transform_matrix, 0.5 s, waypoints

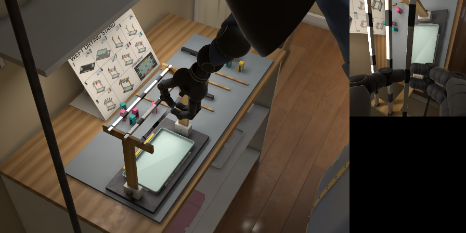R 671 -16 329, 45 -3 -89, -89 11 -45, 5, tips 0 -15 158, 15 13 160, -15 13 160. Base. Camera 248 908 1318, 29 -64 -71, -91 -41 0
matrix: -0.112 -0.887 0.449 0.671 -0.993 0.111 -0.029 -0.016 -0.025 -0.449 -0.893 0.329; gripper: 0.005; thumb: 0.000 -0.015 0.158; index: 0.015 0.013 0.160; middle: -0.015 0.013 0.160
base: 0.000 0.000 0.000

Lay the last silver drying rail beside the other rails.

matrix: -0.122 -0.888 0.443 0.668 -0.992 0.112 -0.049 -0.022 -0.006 -0.445 -0.895 0.323; gripper: 0.000; thumb: 0.000 -0.008 0.155; index: 0.015 0.005 0.156; middle: -0.015 0.005 0.156
